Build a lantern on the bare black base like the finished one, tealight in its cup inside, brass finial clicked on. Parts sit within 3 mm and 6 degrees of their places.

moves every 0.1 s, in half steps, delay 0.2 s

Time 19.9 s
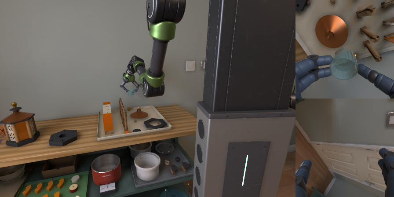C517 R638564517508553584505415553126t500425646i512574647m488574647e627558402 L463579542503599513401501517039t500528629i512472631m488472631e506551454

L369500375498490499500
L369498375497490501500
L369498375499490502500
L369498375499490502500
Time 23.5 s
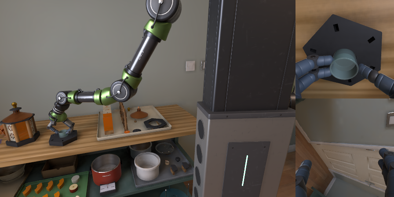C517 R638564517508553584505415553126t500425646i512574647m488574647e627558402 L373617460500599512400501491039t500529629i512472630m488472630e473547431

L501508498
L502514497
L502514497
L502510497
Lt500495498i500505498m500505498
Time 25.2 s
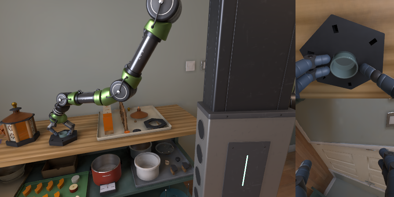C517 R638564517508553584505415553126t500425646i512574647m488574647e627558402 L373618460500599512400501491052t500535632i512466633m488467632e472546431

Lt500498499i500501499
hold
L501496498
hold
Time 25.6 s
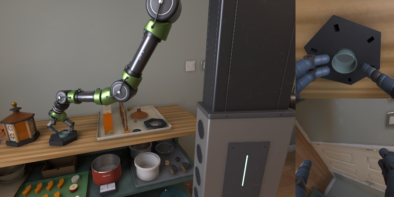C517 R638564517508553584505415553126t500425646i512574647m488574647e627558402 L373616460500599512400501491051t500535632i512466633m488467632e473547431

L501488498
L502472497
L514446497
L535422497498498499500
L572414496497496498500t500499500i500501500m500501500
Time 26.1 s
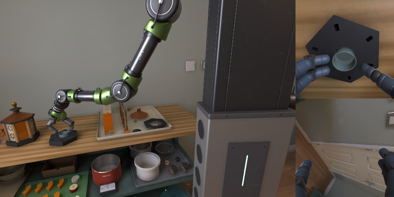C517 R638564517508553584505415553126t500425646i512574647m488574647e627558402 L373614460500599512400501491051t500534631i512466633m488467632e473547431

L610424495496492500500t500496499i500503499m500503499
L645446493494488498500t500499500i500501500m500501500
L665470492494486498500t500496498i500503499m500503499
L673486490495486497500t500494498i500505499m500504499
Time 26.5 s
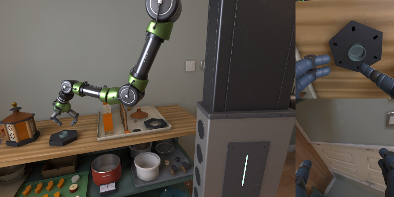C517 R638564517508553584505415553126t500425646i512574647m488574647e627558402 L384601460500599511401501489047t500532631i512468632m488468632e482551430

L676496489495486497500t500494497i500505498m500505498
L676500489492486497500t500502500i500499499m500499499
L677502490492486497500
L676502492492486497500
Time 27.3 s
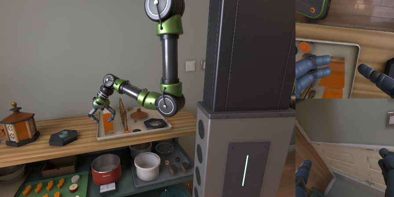C517 R638564517508553584505415553126t500425646i512574647m488574647e627558402 L439599458499600504404500473045t500532630i512469631m488469631e524559414

L618566542497490498500
L580576554497494498500
L544572554
L520554544
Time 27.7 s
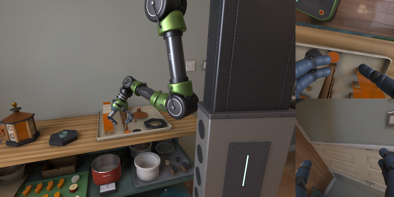C517 R639564517508553584505415553126t500425646i512574647m488574647e627558402 L462606462499600501406500467046t500532629i512469631m488469631e533557401

hold
hold
hold
L501500498
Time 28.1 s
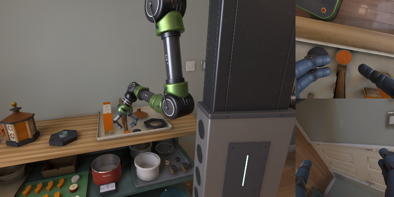C517 R638564517508553584505415553126t500425646i512574647m488574647e627558402 L465614468500600500406500466046t500532629i512469631m488469631e529557402

hold
hold
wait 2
L498502499
hold
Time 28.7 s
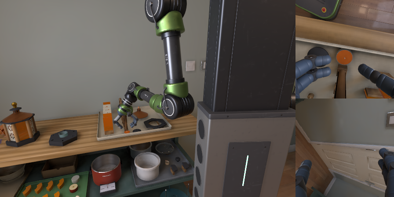C517 R639564517508553584505415553126t500425646i512574647m488574647e627558402 L465614468500600500406500466046t500532629i512469631m488469631e529558402

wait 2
L501498498
hold
L501500498
L501516498
L503530499
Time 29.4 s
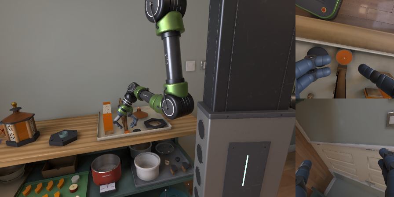C517 R639564517508553584505415553126t500425646i512574647m488574647e627558402 L465615469500600500406500466046t500532629i512469631m488469631e529558402

L503540499
L501540498
L501530498
hold
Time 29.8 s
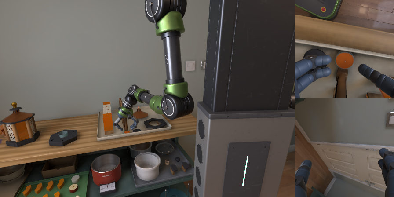C517 R639564517508553584505415553126t500425646i512574647m488574647e627558402 L466619469500600500406500466046t500532629i512469631m488469631e529558402

hold
Lt500496500i500505500m500504500
Lt500488500i500512500m500512500
Lt500488500i500512500m500512500
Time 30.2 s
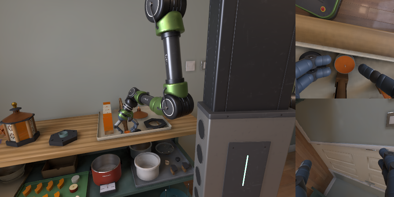C517 R639564517508553584505415553126t500425646i512574647m488574647e627558402 L466622469500600500406500466046t500532629i512469631m488469631e529558402

Lt500489500i500511500m500511500
Lt500499499i500501499m500501499
Lt500499498i500501498m500501498
L499500497
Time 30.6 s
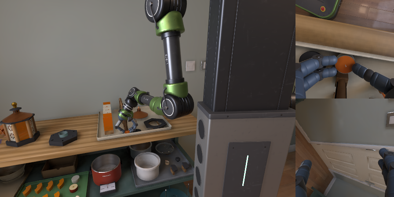C517 R639564517508553584505415553126t500425646i512574647m488574647e627558402 L466622469500600500406500466025t500521630i512479632m488479632e529558402

L499492497t500496499i500504499m500503500
L499484497m500503500
L501472498
L500462500
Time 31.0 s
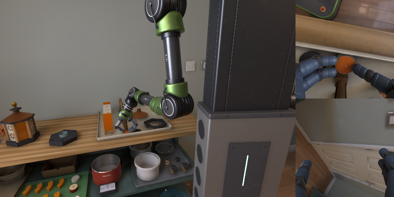C517 R638564517508553584505415553126t500425646i512574647m488574647e627558402 L466622468500600500406500466025t500521629i512479631m488479631e529558402

L500458500
L501458498
L501470498
L501482498
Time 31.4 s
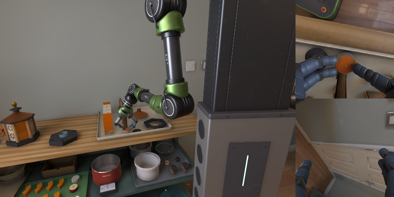C517 R639564517508553584505415553126t500425646i512574647m488574647e627558402 L466616469500600500406500466025t500521630i512479631m488480631e529558402

hold
hold
hold
L494492484
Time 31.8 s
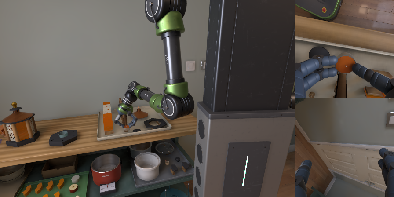C517 R639564517508553584505415553126t500425646i512574647m488574647e627558402 L466613469500600500406500466025t500521630i512479631m488480631e529558402

L483484468
L450478451
L415476443
L377478447
L350484456
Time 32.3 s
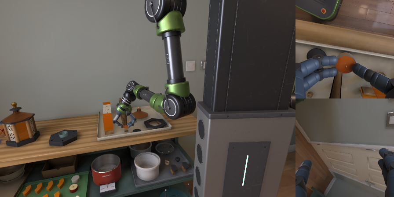C517 R639564517508553584505415553126t500425646i512574647m488574647e627558402 L463611465500600500406500467025t500521630i512479631m488480631e531557401

L333488464
L325490468
L324492470
L324492470
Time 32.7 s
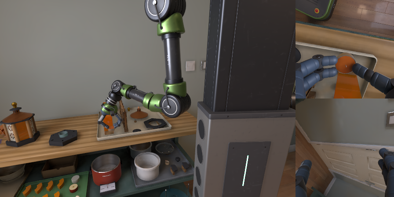C517 R639564517508553584505415553126t500425646i512574647m488574647e627558402 L442609458501600500406501466025t500521630i512479631m488480631e527559412

L326492471
L325490473
L324492477
L327496488
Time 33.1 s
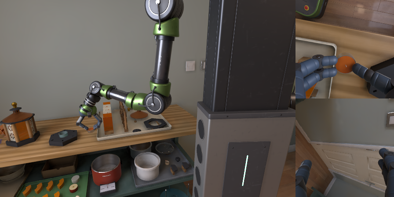C517 R638564517508553584505415553126t500425646i512574647m488574647e627558402 L414608454501600500406501467025t500521630i512479631m488480631e508559423

L341504510
L364510534
L405514551
L444516554
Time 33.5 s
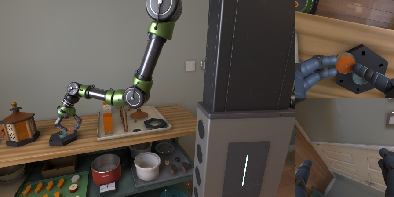C517 R638564517508553584505415553126t500425646i512574647m488574647e627558402 L387608451501600500406501466025t500521630i512479631m488480631e485552430

L476510541
hold
L499500509
Lt500495498
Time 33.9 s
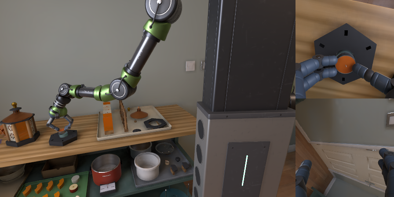C517 R638564517508553584505415553126t500425646i512574647m488574647e627558402 L374610459501600500406501466025t500521630i512479631m488480631e471545435

hold
hold
hold
hold
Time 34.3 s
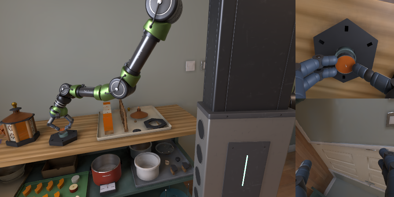C517 R638564517508553584505415553126t500425646i512574647m488574647e627558402 L374611460500600500406500466025t500521630i512479631m488479631e470544436

L504496498
hold
L504496498
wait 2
L501506498
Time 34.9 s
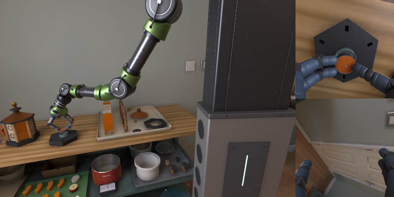C517 R638564517508553584505415553126t500425646i512574647m488574647e627558402 L374611460500600500406500466025t500521630i512479631m488479631e471545436

L501514498
L501522498
L501524498t500496498i500503499m500502499
Lt500499500i500501500m500501500
Lt500501500i500499500m500499500
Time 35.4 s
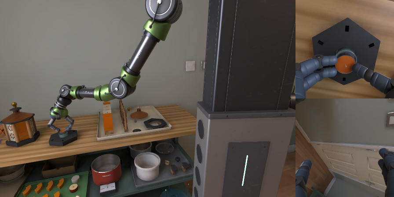C517 R638564517508553584505415553126t500425646i512574647m488574647e627558402 L374613460500600500406500466025t500521630i512479631m488479631e470544436

Lt500502500i500498500m500498500
Lt500502500
hold
hold
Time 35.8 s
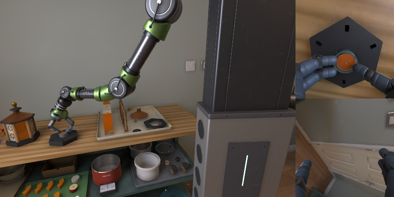C517 R638564517508553584505415553126t500425646i512574647m488574647e627558402 L374615460500600500406500466027t500522630i512478631m488478631e470544436

L504494498i500500499
L502486497
L501472498
L501460498
L503454499
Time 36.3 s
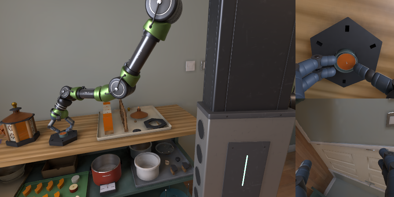C517 R638564517508553584505415553126t500425646i512574647m488574647e627558402 L374614460500600500406500466029t500523630i512478631m488478631e470544436

L503456499
L504468498
hold
hold
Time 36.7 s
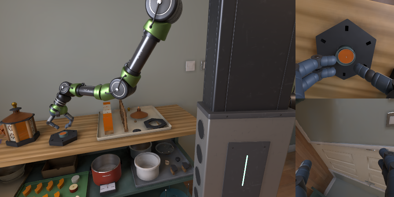C517 R638564517508553584505415553126t500425646i512574647m488574647e627558402 L374607461500600500406500466029t500523630i512478631m488478631e471545436

hold
L501498498
hold
L503488499
L506470499
L524446499t500508500i500492500m500492500
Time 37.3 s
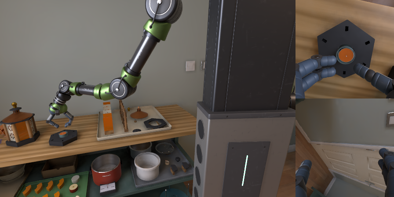C517 R638564517508553584505415553126t500425646i512574647m488574647e627558402 L374606460500600500406500466029t500523630i512478631m488478631e471545436

L555428500t500510500i500490500m500490500
L593426503
L631442503t500504500
L656462505
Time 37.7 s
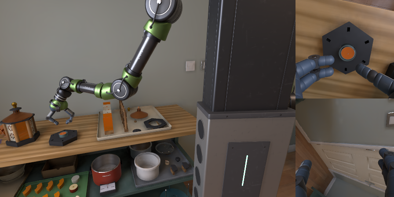C517 R638564517508553584505415553126t500425646i512574647m488574647e627558402 L377600461500600500406500466040t500529630i512472631m488472631e474547435

L670482505
L675494505
L678502505
L678504505
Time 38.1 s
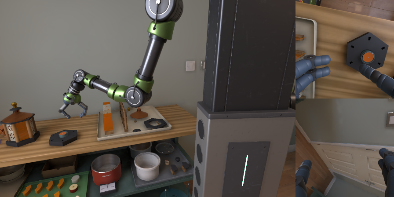C517 R638564517508553584505415553126t500425646i512574647m488574647e627558402 L398592462499600500406500467048t500533630i512468631m488468631e491555431

L678506505
L678506505
L676506504
L677512507
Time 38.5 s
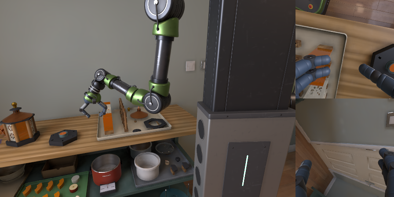C517 R638564517508553584505415553126t500425646i512574647m488574647e627558402 L426593463500600500406500467048t500533630i512468631m488468631e512559422

L674518510
L666536519
L656556531
L631580544
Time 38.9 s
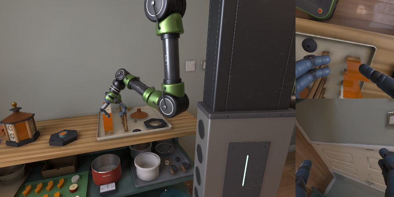C517 R639564517508553584505415553126t500425646i512574647m488574647e627558402 L454594464499600500406499466048t500533630i512468631m488468631e528559408

L599598554
L562602554
L534590548
L516566534
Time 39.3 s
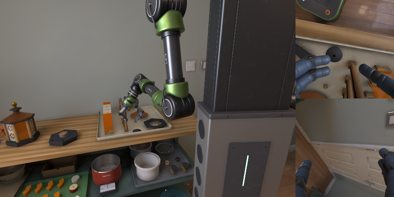C517 R639564517508553584505415553126t500425646i512574647m488574647e627558402 L476605470499600500406499467048t500533630i512468631m488468631e527557398

hold
L503516507
hold
hold
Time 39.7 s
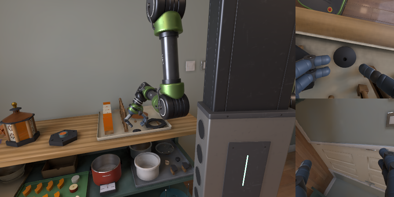C517 R638564517508553584505415553126t500425646i512574647m488574647e627558402 L480617476500600499406500466048t500533630i512468631m488468631e524558401

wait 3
L498500499
L497500498
hold
hold
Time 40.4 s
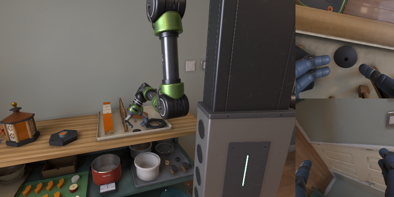C517 R639564517508553584505415553126t500425646i512574647m488574647e627558402 L480618477500600500406500466048t500533630i512468631m488468631e524558401

hold
L501516498
L501532498
L501544498
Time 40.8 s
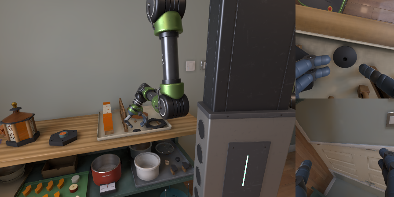C517 R639564517508553584505415553126t500425646i512574647m488574647e627558402 L480618477500600500406500466048t500533630i512468631m488468631e524558401

L501542498
L501530498
hold
hold
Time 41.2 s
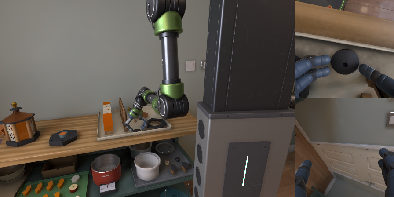C517 R639564517508553584505415553126t500425646i512574647m488574647e627558402 L480624477500600500406500466048t500533630i512468631m488468631e524558402

Lt500496500i500505500m500504499
Lt500488500i500512500m500512499
Lt500488500i500512500
Lt500497500i500500499m500502500
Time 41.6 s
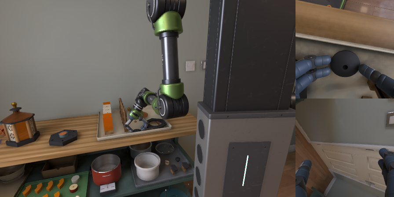C517 R639564517508553584505415553126t500425646i512574647m488574647e627558402 L480625477500600500406500466044t500531629i512470631m488470631e524558402

Lt500499498i500502498m500501498
Lt500497497
Lt500496498i500504498m500504498
L501496498m500504499
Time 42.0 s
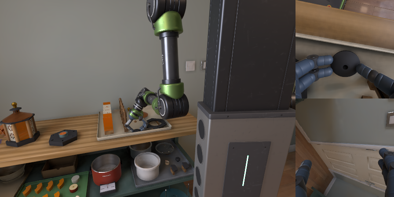C517 R639564517508553584505415553126t500425646i512574647m488574647e627558402 L480625477500600500406500466040t500529629i512472631m488472631e524558402

L501486498
L499474497
L499462497
L499456497
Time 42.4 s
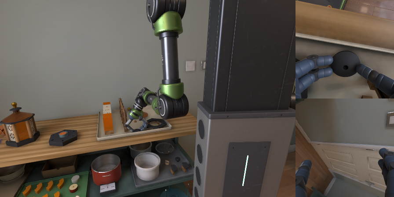C517 R639564517508553584505415553126t500425646i512574647m488574647e627558402 L480624477500600500406500466040t500529629i512472631m488472631e524558402

L501456498
L500468500
hold
hold
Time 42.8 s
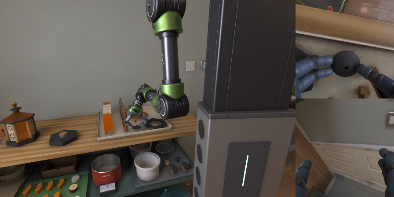C517 R639564517508553584505415553126t500425646i512574647m488574647e627558402 L480618477500600500406500466040t500529629i512472631m488472631e524558401

hold
hold
L510488485
L522476474
L539454473
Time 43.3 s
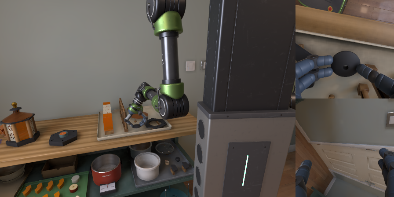C517 R639564517508553584505415553126t500425646i512574647m488574647e627558402 L480616477500600500406500466040t500529629i512472631m488472631e524558401

L548438488
L535440542501500503500
L515454595
L495468642
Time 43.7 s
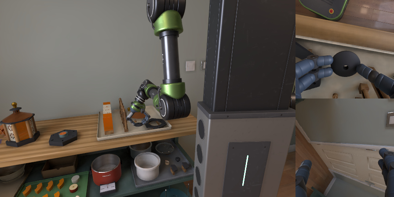C517 R639564517508553584505415553126t500425646i512574647m488574647e627558402 L485611474500600500406500466040t500529629i512472631m488472631e524557397

L484476661502500501500
L481480666
L479480665
L479478662501500503500
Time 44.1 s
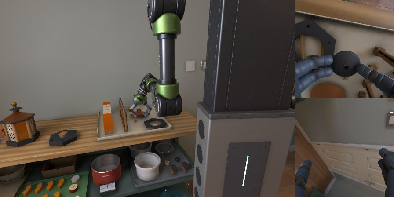C517 R639564517508553584505415553126t500425646i512574647m488574647e627558402 L486605492499600500406499466040t500529629i512472631m488472631e519559413

L480478661502500504500
L481484652
L484492635
L487506601
